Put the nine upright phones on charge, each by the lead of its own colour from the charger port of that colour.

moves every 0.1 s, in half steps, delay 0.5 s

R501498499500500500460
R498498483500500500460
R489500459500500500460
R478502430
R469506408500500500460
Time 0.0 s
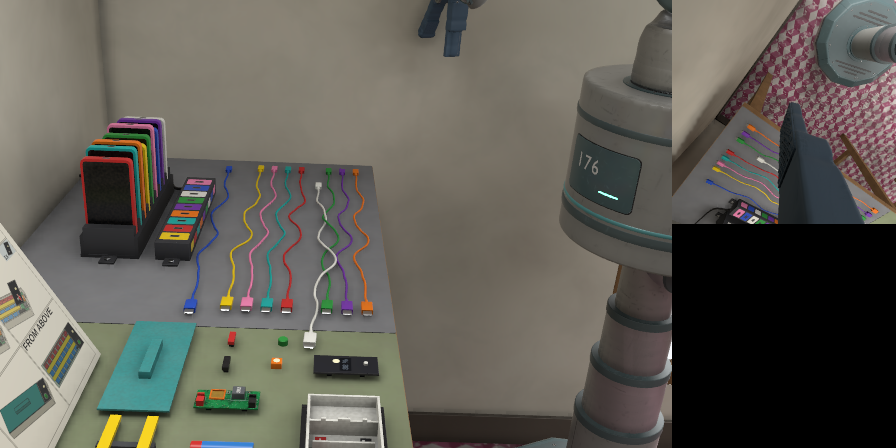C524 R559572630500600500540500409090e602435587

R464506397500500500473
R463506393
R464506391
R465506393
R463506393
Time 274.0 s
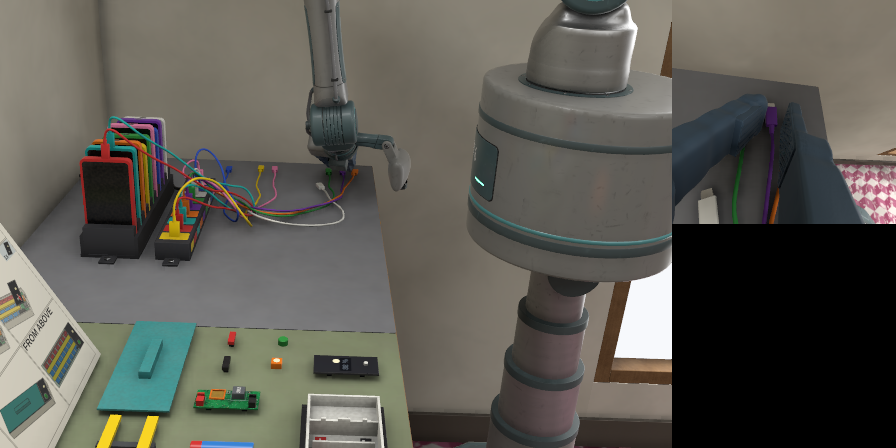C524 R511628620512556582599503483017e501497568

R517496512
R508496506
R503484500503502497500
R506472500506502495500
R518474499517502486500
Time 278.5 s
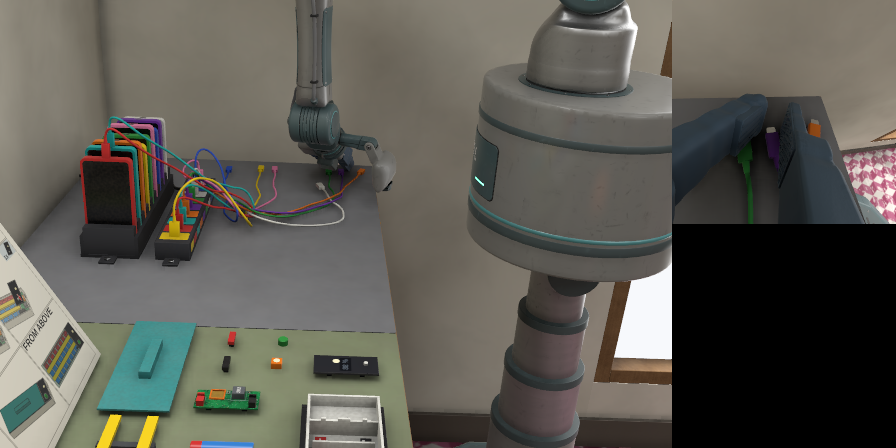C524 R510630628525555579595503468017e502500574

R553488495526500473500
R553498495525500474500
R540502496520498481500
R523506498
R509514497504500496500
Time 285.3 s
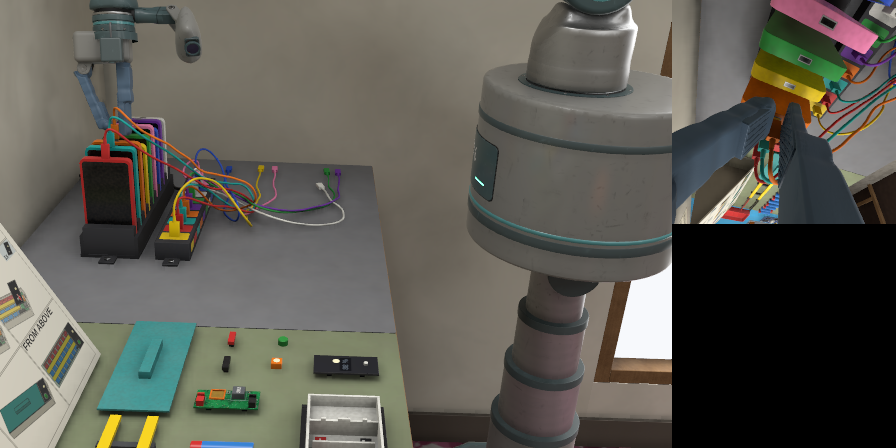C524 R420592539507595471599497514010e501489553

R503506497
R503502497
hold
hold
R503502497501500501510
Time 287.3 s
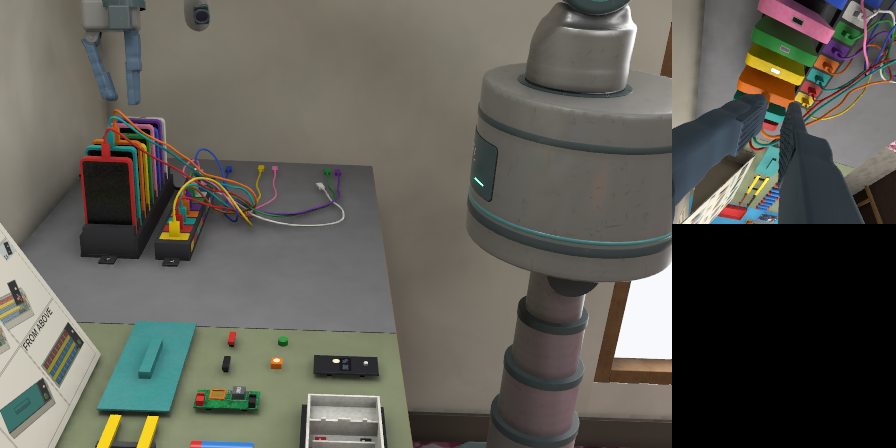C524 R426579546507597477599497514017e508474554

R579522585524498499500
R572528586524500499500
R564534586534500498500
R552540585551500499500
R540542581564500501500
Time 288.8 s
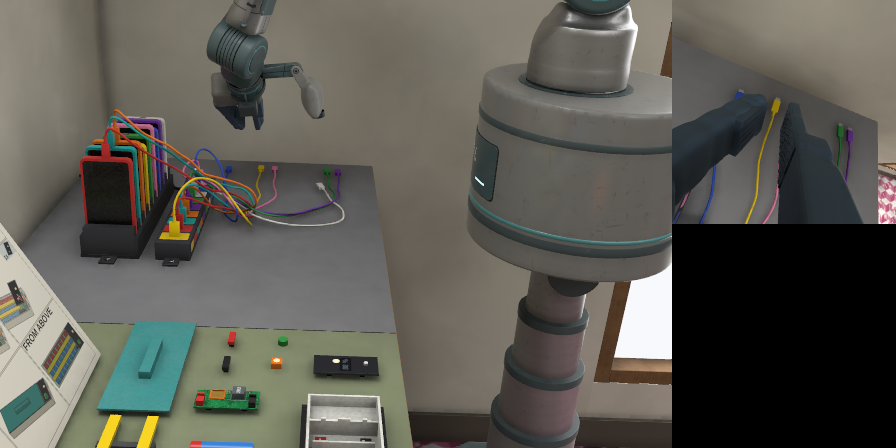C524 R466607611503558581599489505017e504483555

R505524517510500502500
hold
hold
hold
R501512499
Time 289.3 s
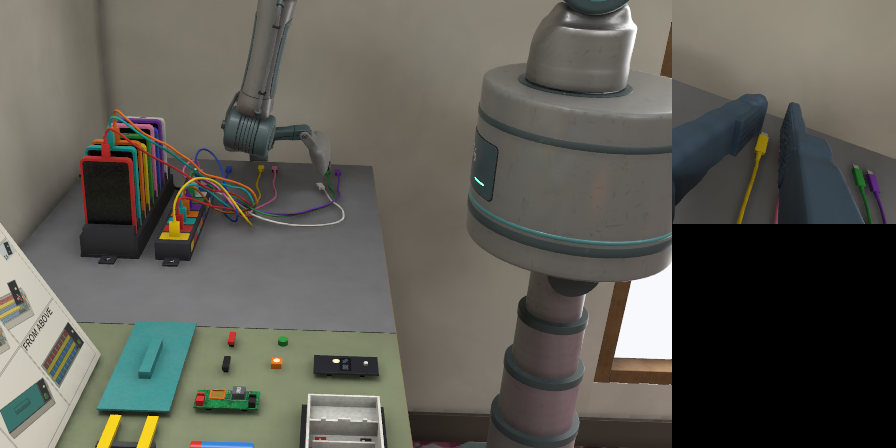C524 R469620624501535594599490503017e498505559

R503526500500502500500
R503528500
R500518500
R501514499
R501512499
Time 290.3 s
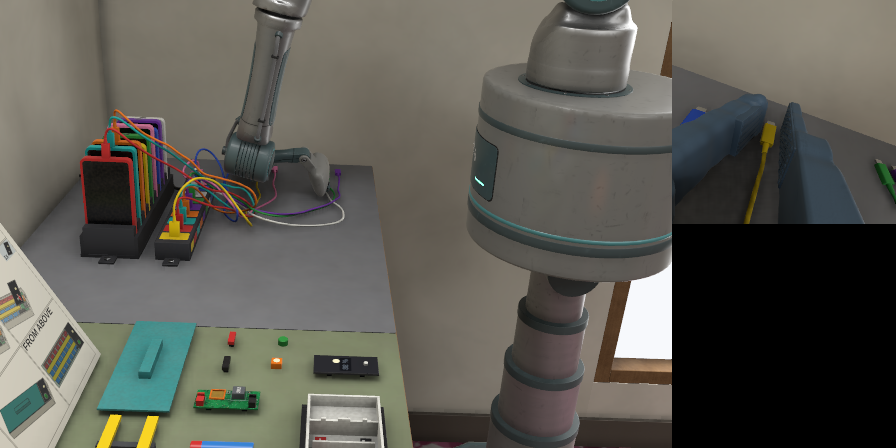C524 R469629626502533595600490502017e497518560

hold
R504502499499500499483
hold
hold
R504502499
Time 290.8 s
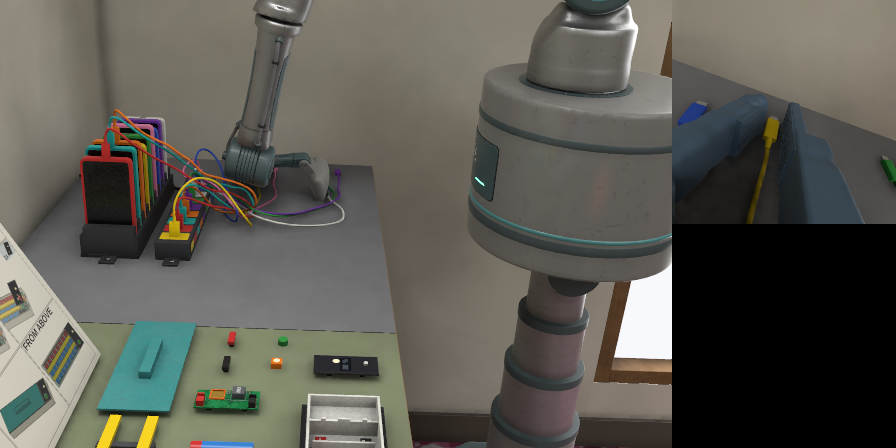C524 R468630626501532595600491502017e497519560

hold
hold
hold
hold
R504474499500500500500
R503446497
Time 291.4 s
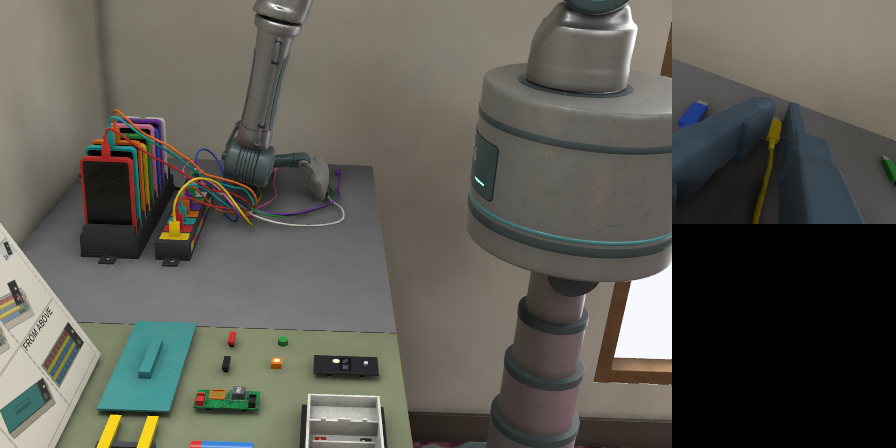C524 R468630626502532595600491502010e497519560

R497424491497500500500
R495424480490502498500
R486426458472502499500
R478428438453502500500
R471428425443500498500
R470430421439500497500
R469432417438502498500
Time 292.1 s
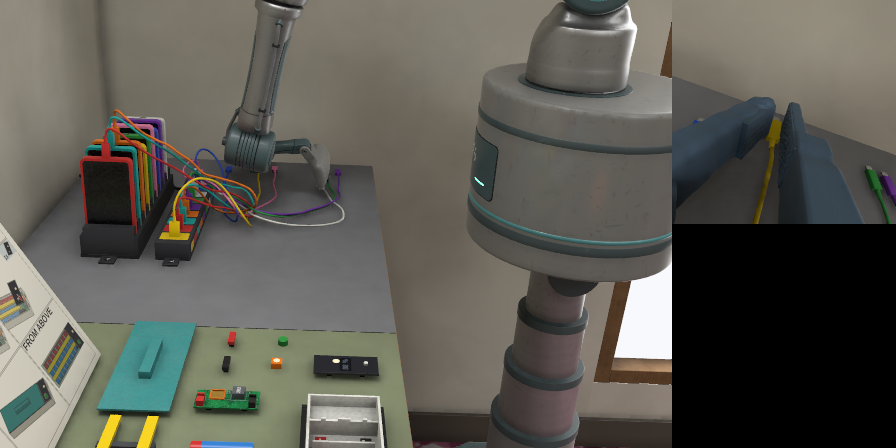C524 R468622625501533594600490502010e497510560

R467432415438502498500
R463436414438500498500
R459440412436500499500
R455448408436502499500
R448454403439500499500
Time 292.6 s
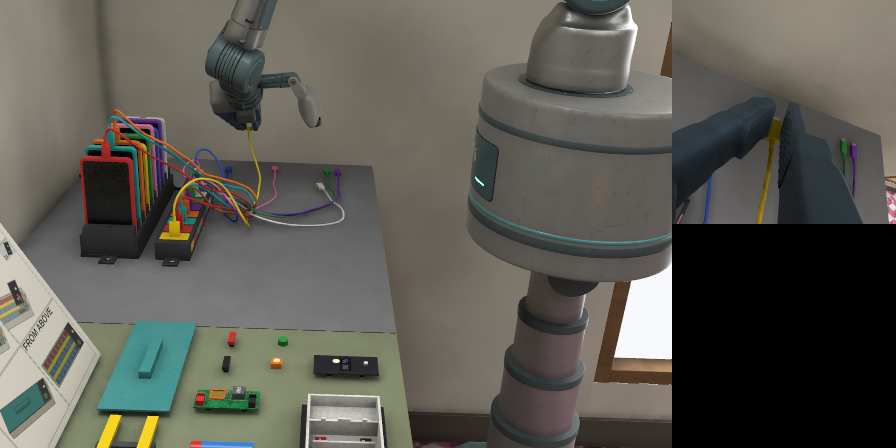C524 R463604610503566575599489506010e506478556

R442466400446500498500
R440476400452500498500
R438488399456500500500
R437494400456500500500
R438498405456500500500
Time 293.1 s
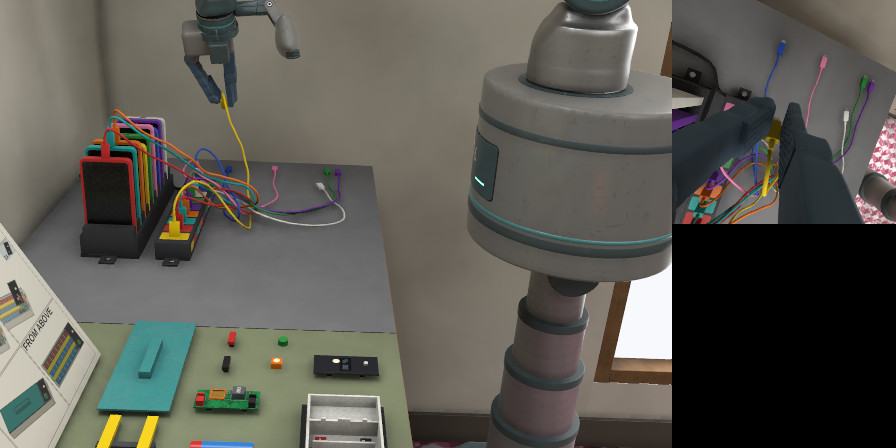C524 R453588585506596526599491511010e517460558

R436500412459502500500
R437506430467502500500
R439512453479500501500
R447516476
R458514490
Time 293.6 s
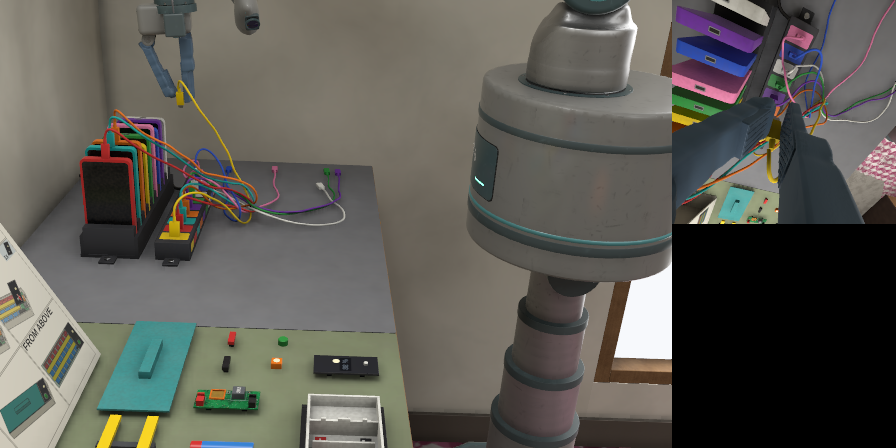C524 R439583562508599491599493514010e512467558

R477508496499502501500
R493502498
hold
hold
R503516494493500498500
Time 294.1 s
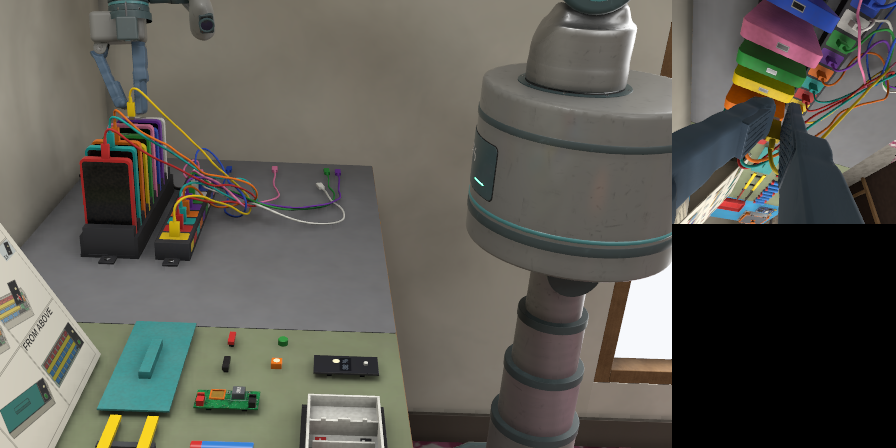C524 R422586547509594468599496515010e502487558

R505534490489502497500
R504540493
R503528497496500498500
R503512497
R504504499500500500500
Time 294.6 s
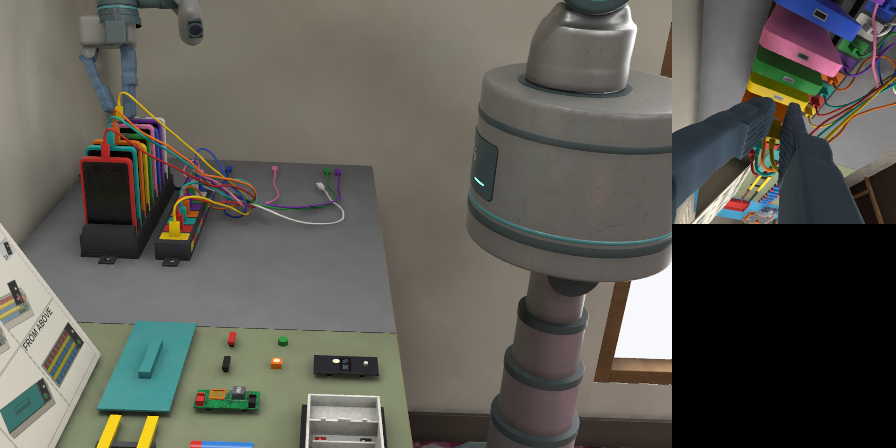C524 R420587547508594467599496515010e501490558

R503496503504500502500
R503496509
R503496506503500500500
R503498503503500500500
R503502500508500500500
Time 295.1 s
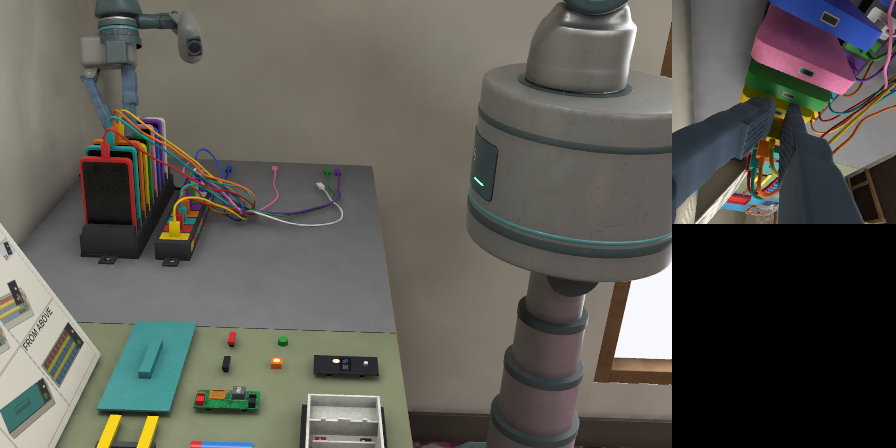C524 R420595546511592462599495514010e500496559

R503506500516500499500
R504506499514500500500
hold
R504504496
R504506493
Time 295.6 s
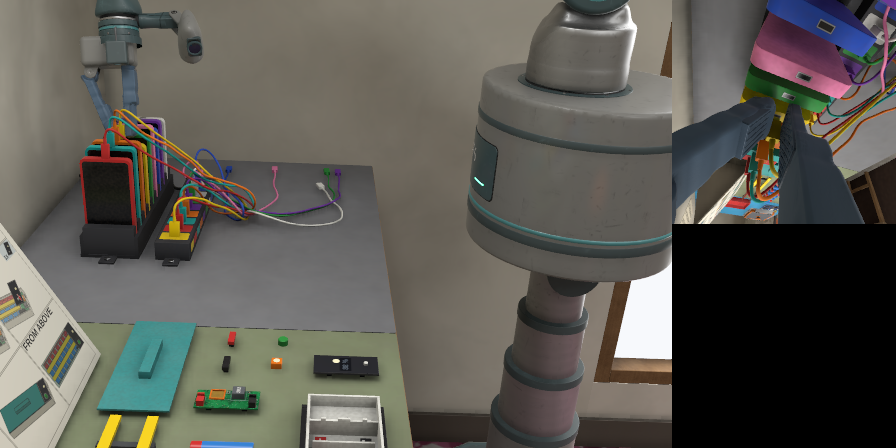C524 R420595547510593464599495514010e500495559

hold
hold
hold
R503514497
R503520497
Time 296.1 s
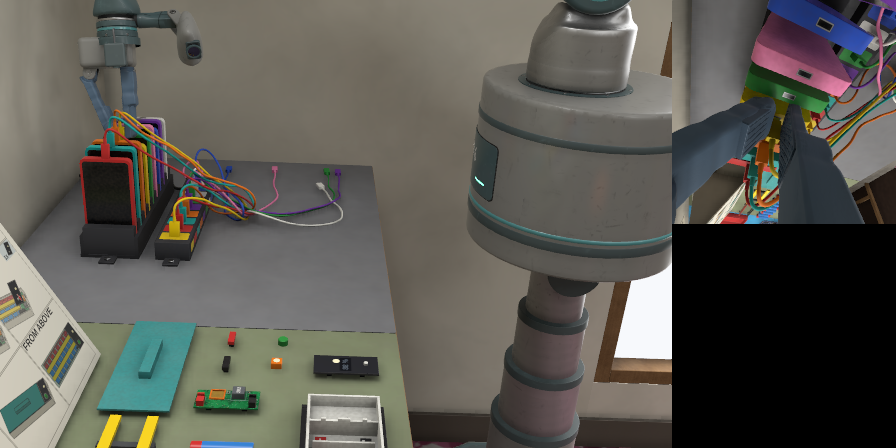C524 R420595547509595472599494514010e500494557

R504520496
hold
R506514497
R506510497
R506508497
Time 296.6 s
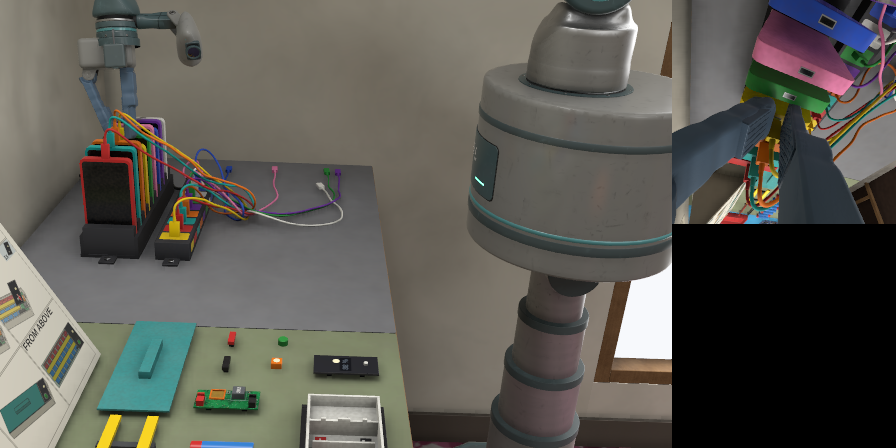C524 R419595546509595471599494514010e500495556

hold
hold
R504516496
R504522496
hold
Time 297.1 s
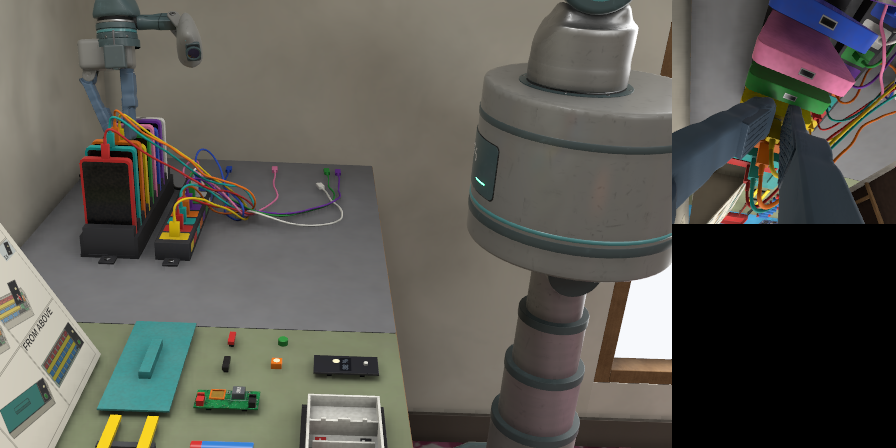C524 R419596546509595471599494514010e500495556

hold
R504508496
R504502496
hold
hold
hold
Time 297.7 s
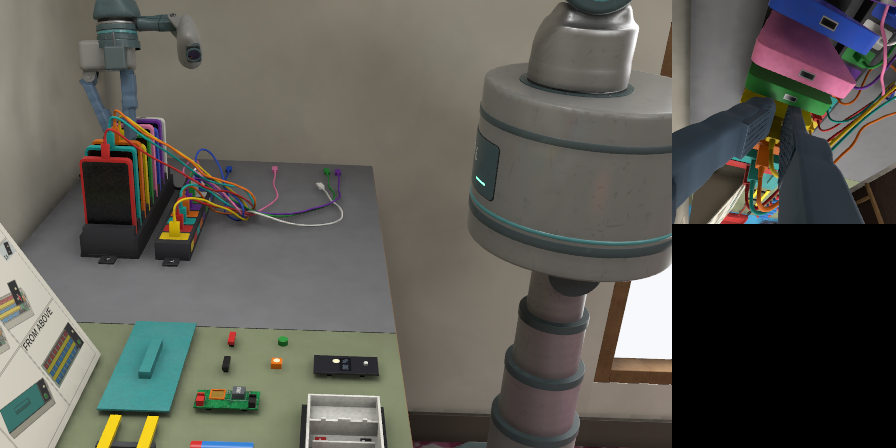C524 R419596546509595471599495514010e499496556

R504502499500500500510
R504502499500500500507
hold
hold
hold
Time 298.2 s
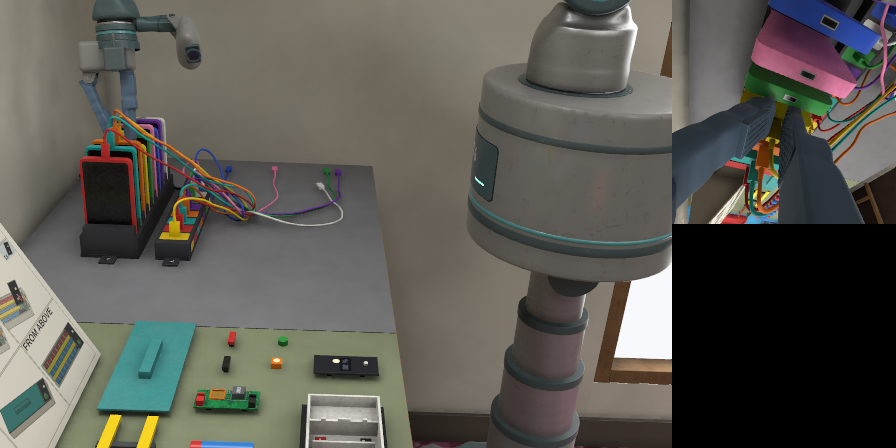C524 R420596546510595472599494514010e500495556

hold
R503492497
R503478500
R503454500500500500500
R504430502
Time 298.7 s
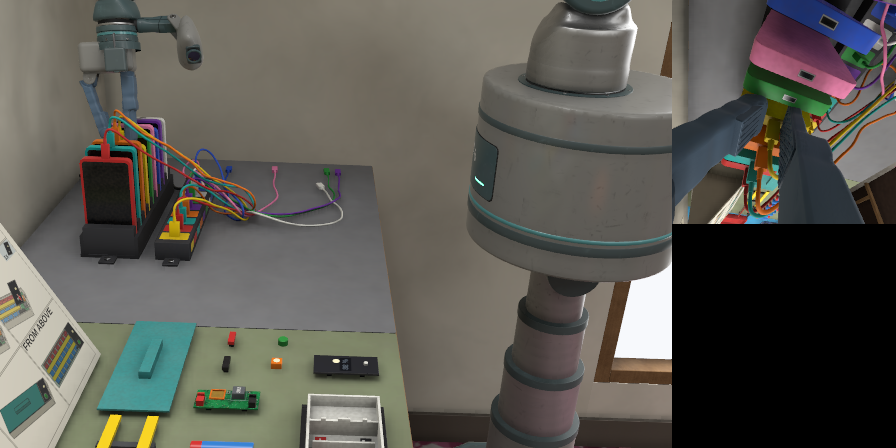C524 R420597546510595472599494514017e500495556

R521428513503500500500
R548446537510500502500
R572476559516500502500
R585500571518500502500
R591516577518500502500
R592520578518500502500
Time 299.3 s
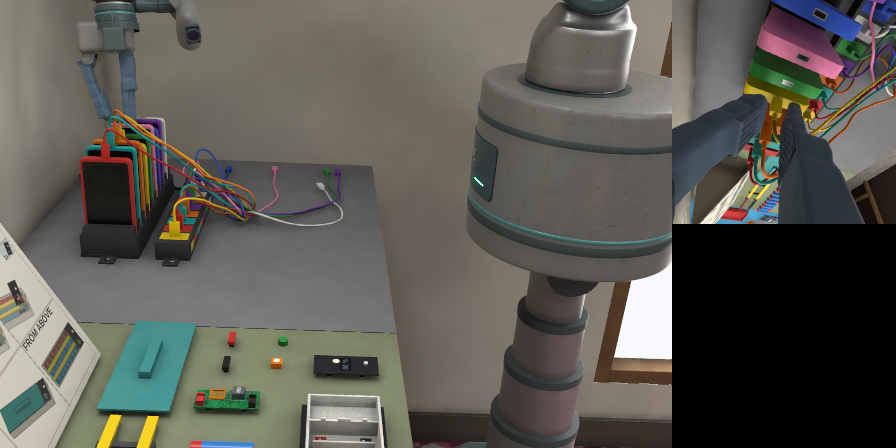C524 R420587547510595472599494514017e501490556

R592520578521500502500
R592520575521500502500
R589522575524500502500
R589528578527500502500
R584530572534500504500
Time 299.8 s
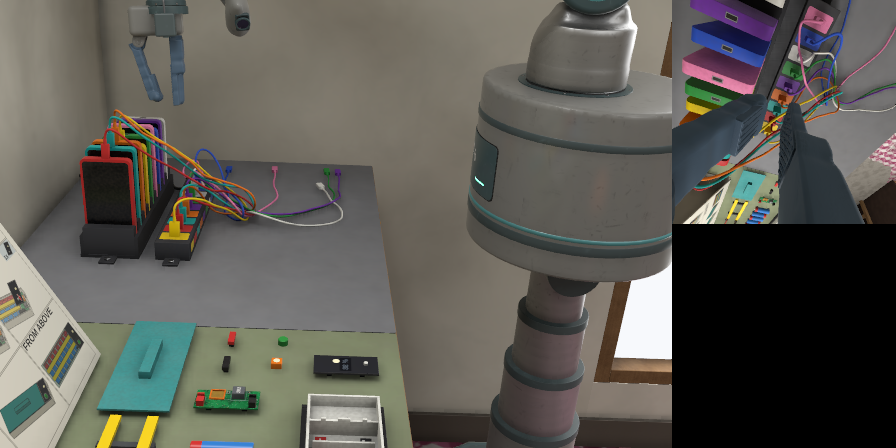C524 R441586565506599486599495512017e513466561

R576532566539500504500
R566528559544500506500
R558530553544500506500
R554528548544500506500
R554530548541500506500
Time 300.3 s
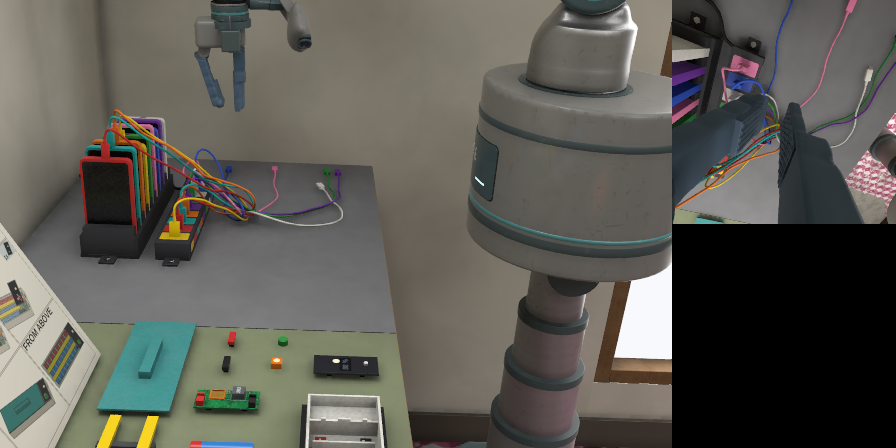C524 R463593586503600508599497511017e522456566

R558530553544502506500
R560534559548502507500
R562538560551500510500
R562544560549500509500
R562548557544500509500
